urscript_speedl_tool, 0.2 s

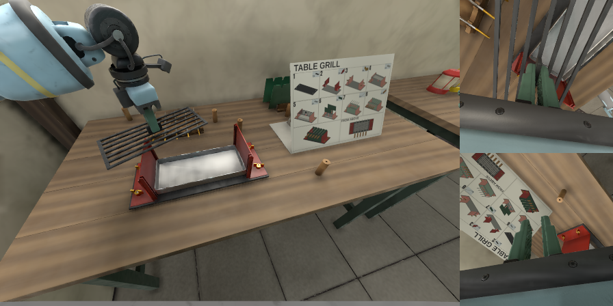R 378 113 226, -1 88 47, -34 44 -83, 16. L -211 258 347, -1 100 1, 64 1 -77, 6. Base. Head 0 47. Camera 423, 0 73 69, 100 0 0

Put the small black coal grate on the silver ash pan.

speedl(in_tool([0.000, 0.000, 0.000, 0.00, 0.00, 0.00]), a=5) # right
rq_move(219) # right
speedl(in_tool([0.156, 0.203, -0.002, -0.03, 0.01, 0.96]), a=5) # left
rq_move(255) # left
set_base([0.000, 0.000, 0.00])
set_head([0.00, 0.00])
